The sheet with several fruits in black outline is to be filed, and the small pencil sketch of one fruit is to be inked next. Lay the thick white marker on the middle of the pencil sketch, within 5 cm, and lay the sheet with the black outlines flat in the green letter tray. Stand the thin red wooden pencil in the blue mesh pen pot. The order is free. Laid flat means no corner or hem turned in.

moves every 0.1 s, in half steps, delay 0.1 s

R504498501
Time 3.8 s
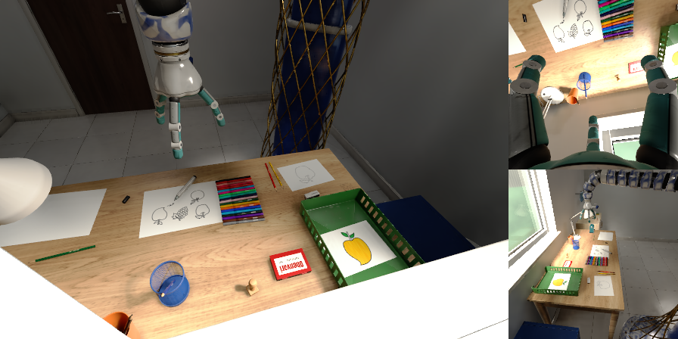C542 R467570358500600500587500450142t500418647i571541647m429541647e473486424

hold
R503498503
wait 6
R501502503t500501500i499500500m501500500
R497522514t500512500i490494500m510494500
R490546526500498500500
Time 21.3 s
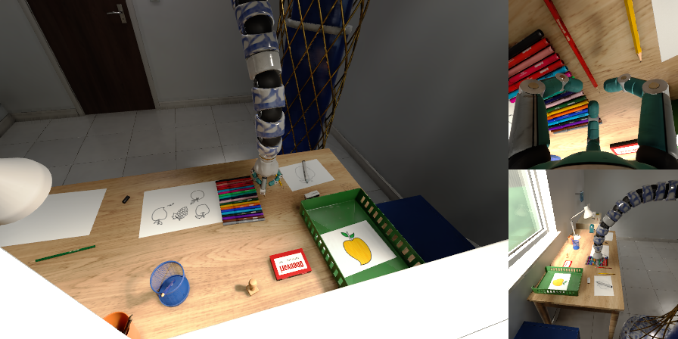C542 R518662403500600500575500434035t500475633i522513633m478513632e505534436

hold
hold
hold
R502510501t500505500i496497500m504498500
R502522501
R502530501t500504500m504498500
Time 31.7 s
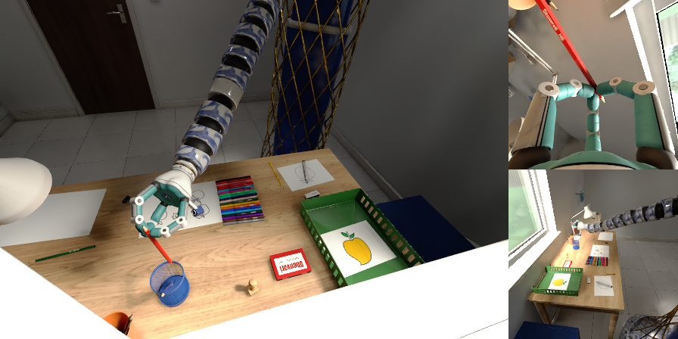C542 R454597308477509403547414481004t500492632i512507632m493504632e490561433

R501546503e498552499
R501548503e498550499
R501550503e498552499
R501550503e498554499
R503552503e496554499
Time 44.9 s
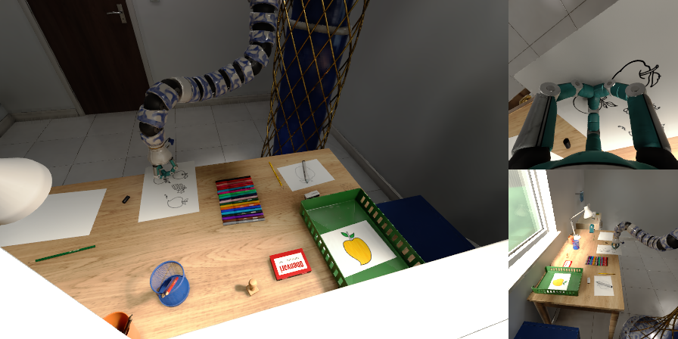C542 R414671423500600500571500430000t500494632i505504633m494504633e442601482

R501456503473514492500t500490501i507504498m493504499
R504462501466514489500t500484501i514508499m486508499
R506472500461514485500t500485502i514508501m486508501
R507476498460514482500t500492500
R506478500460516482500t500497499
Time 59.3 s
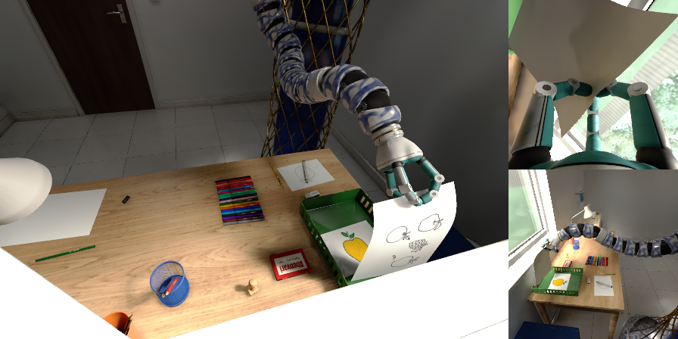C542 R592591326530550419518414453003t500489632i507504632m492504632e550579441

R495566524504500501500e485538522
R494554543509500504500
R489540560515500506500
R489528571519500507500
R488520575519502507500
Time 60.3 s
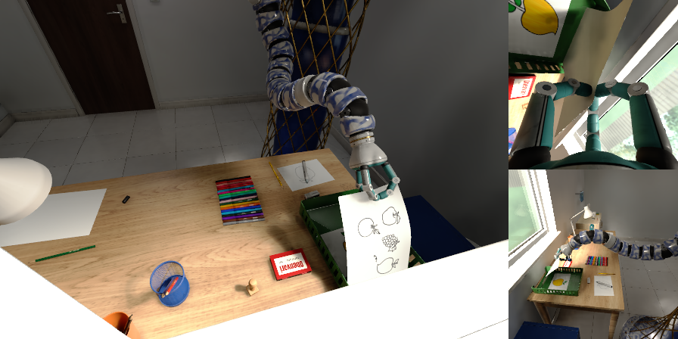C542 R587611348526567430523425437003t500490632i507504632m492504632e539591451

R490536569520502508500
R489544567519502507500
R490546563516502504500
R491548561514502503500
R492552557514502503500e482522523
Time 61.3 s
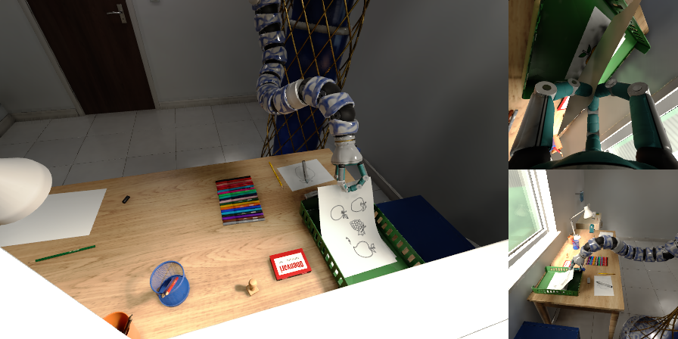C542 R583633373518582445526442423002t500490632i507504632m492504632e532601460

R503556499
R503556497
R501556496
R501552498
R503532499
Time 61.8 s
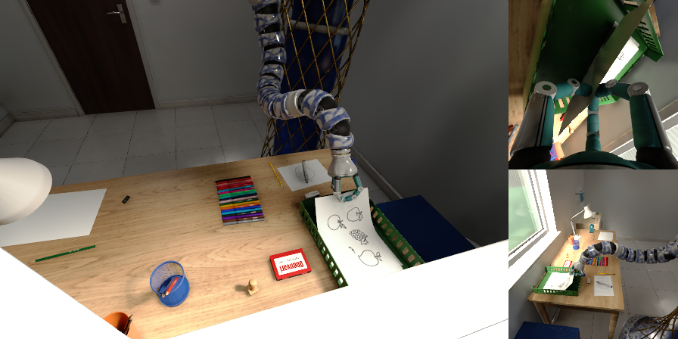C542 R583646373518582446526443422002t500490632i507504632m492504632e533608462

hold
R502500501
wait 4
R502500501
R504500501
hold
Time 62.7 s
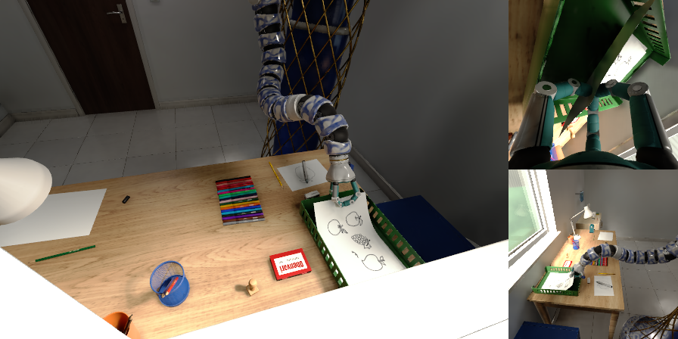C542 R584650373518582446526443422002t500490632i507504632m492504632e533610463

R502498501
hold
hold
R503498493
R505498487
R505498487
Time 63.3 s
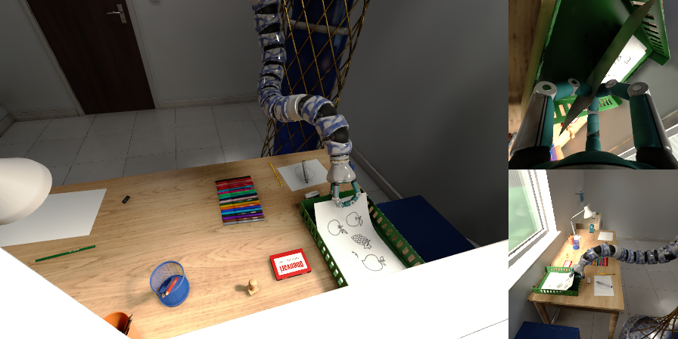C542 R584650372518582446526443422002t500490632i507504632m492504632e534610463

R502500494
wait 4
R499500502
hold
R499500502
hold
hold
Rt500498501i502501501m499501501
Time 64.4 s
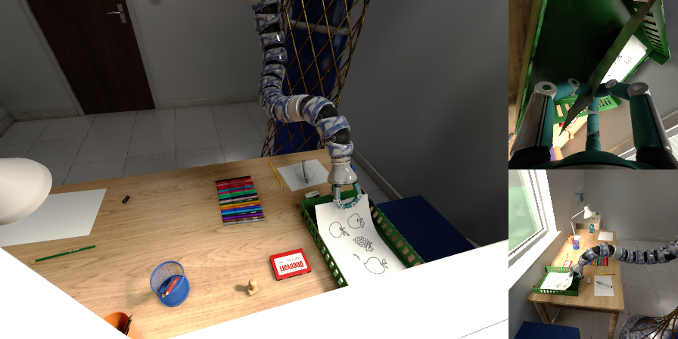C542 R584650370518582446526443422002t500490632i507504632m492504632e535609462

Rt500489502i510505502m491506502
Rt500480503i519511503m482511503
Rt500480502i520511502m481511502
hold
Rm493504500
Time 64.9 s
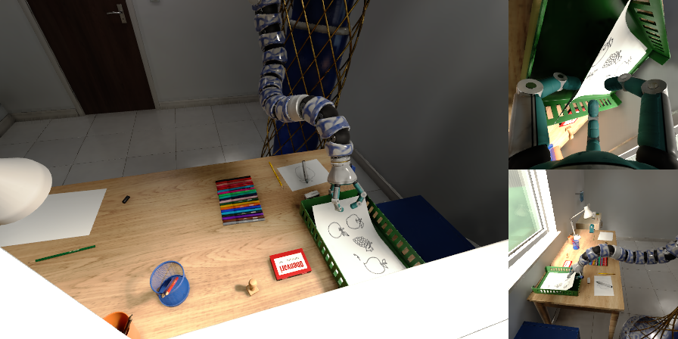C542 R584650370518582446526443422043t500469635i525515635m475514635e535609462

hold
hold
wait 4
R499490508
R496478520
R492464531
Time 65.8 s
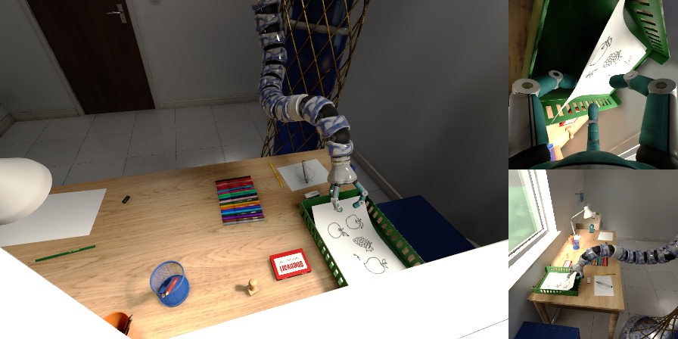C542 R584650371518582446526443422052t500466635i530517635m471517635e535609462

R490456537e468486509
R488446541e467480508
R486436546e465474506
R486418551
R481408553
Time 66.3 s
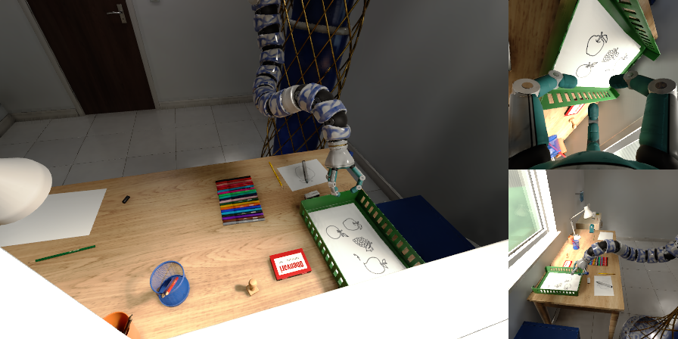C542 R581639380518582445526442422052t500466635i530517635m471517635e528606464

R480402555e464452499
R481404553e455436493
R484416545e452430492
R487432538e456432491
R492454525e468450494
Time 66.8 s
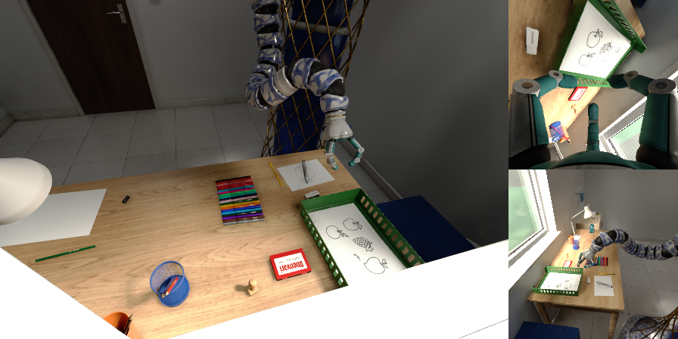C542 R577620391518582445526442423052t500466635i530517635m471517635e519596464

R499476514e483470495
hold
hold
hold
hold
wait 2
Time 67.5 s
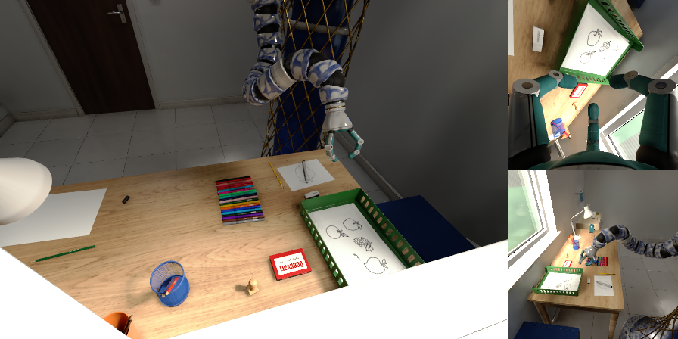C542 R576615393518582446526443422052t500466635i530517635m471517635e515589463

R504498501
hold
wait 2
R507504488503508497500t500506497i496498497m504498497
R512508470507518494500
R520512450511528489500t500504498i496498498m504498498
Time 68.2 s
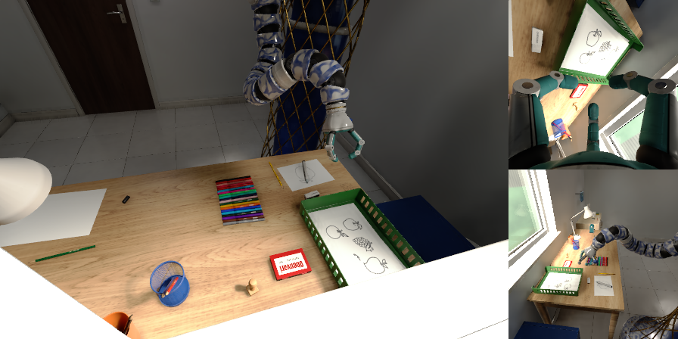C542 R577616392518582446524443421047t500469634i528516634m472516634e516589463

R522516438513534488500i495497500m505497500
R525516432514538486500
R524516430514540486500i496497500m504497500e573468469
R524516430514540486500t500507500i495497500m505497500
R522516427515542484500t500506500i495497500
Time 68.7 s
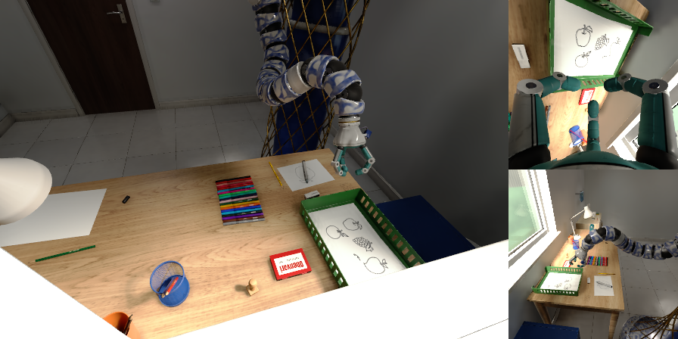C542 R582620378513587452497452412036t500472633i522512633m479512633e530587456

R524514428515542484500i495498500m505497500
R525516432514540486500t500503500i495498500m505497500e599476466
R523518436513538488500t500503500i495497500m505497500e593482460
R521516435513536488500t500504500i495497500m505497500e584476451
R521516437511536487500t500504500i495497500m505497500e575466452
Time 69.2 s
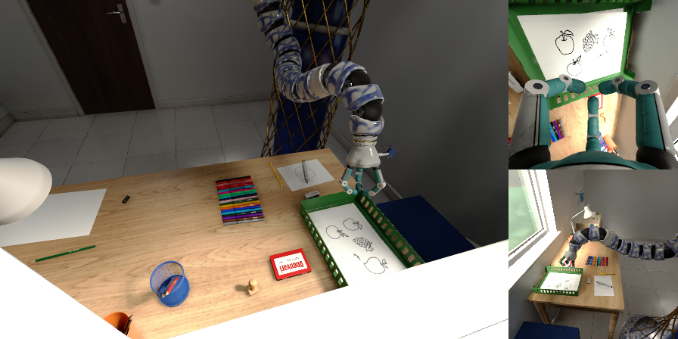C542 R586625363509591460465466413020t500479633i514508633m486508633e551581449

R521514442511534489500t500505500i495497500m505497500e565456455
R520512445511532489500t500505500i495497500m505497500e552450450
R515510450510528491500t500505500i495497500m505497500e539446451
R513508456508526490500t500505499i495497499m505497499e530442452
R513502458506524491500t500505499i496498499m504498499e521434457
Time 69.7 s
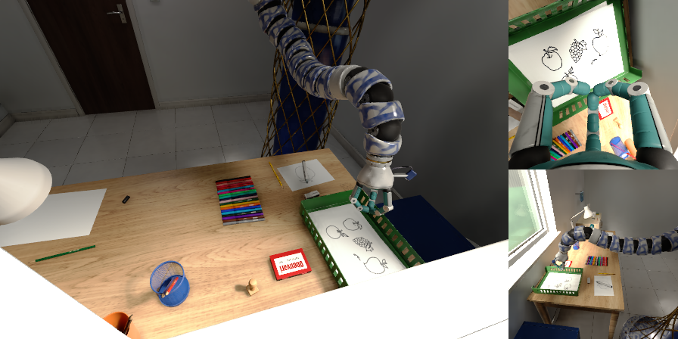C542 R591629350508594467443478421004t500487633i507504633m493504633e565571438

R510506465506520491500t500505500e513432456
R505502470505516493500t500505500i497499499e506422457
R506502481504512495500t500505500e501430464
Rt500501498i496498497m504498497e500454478
Rt500502498i494497496m506497496
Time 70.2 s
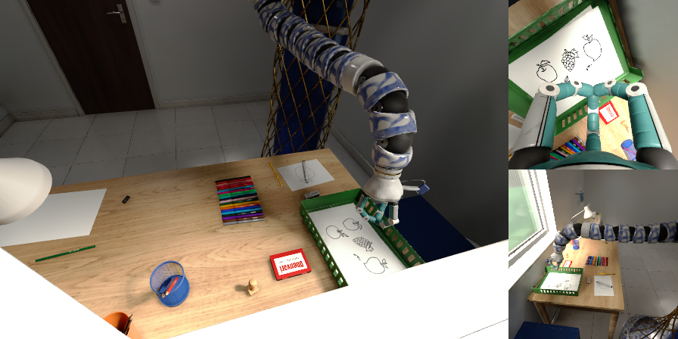C542 R593631343509595471432484429000t500492634i507504634m493504634e569555428

Ri494496496
hold
R500498504
hold
hold
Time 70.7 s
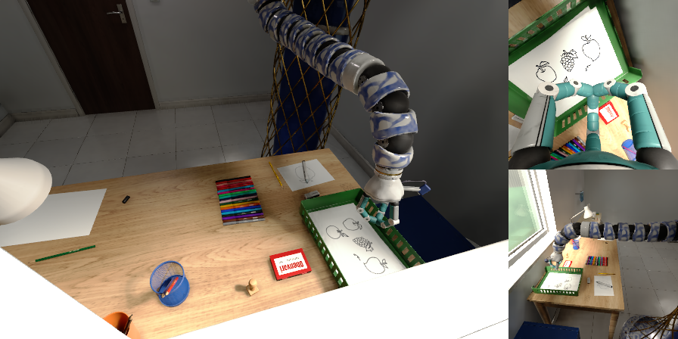C542 R593630343509595470431484429000t500492633i506503634m494503634e568552427

R499500502t500503498i495497496
R499506502m505497496e499504497
R499520502m504497496e499518497
R501536503m504498497e499536497
R499552502i496498497m504498497e497546497
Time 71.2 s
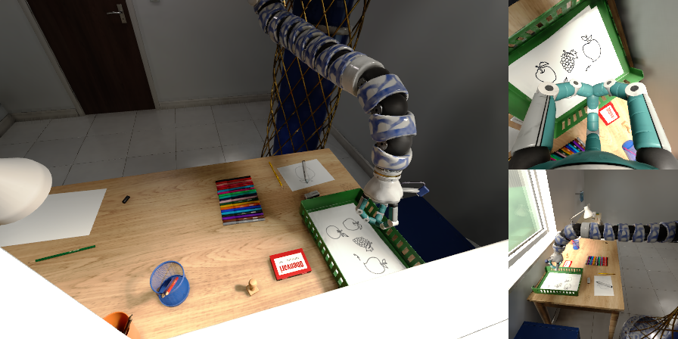C542 R593633343509595470431484429000t500492633i506503634m494503633e568554427

R499560504e497552497
R499546504e498542499
R499536504e498536499
R499524502e498526499
R499526502e499526497
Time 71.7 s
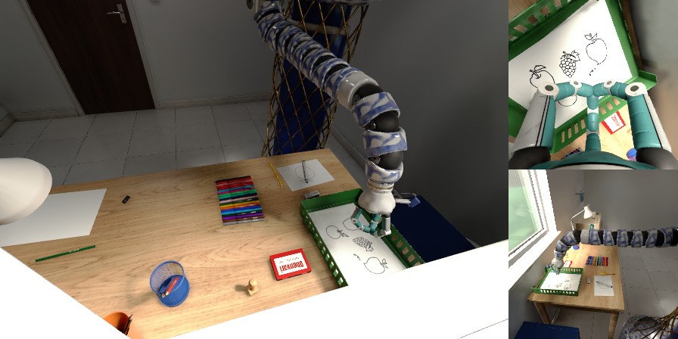C542 R593643343509595470431484429000t500492633i506503634m494503633e568563427

R497526501e499528497
R499532502e499534497
R499532502e501534498
R499540502m503498497e499542497
R499540502i497497497e499542497
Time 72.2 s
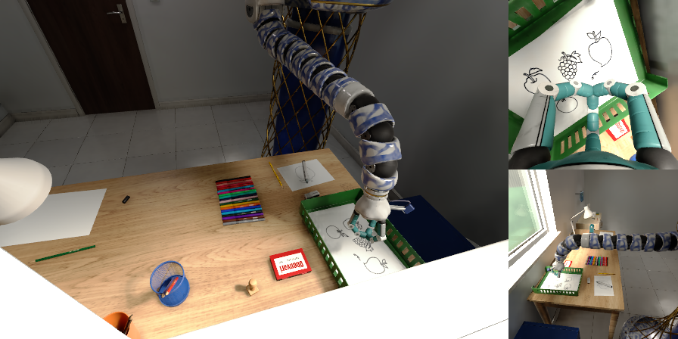C542 R593651343509595470431484429000t500492633i506503634m494503633e568570427

R499540502e499542497
R499538502e500540500
R500542504t500502499e502546501
R500538504e500542500
R499526502i497498497e498530499
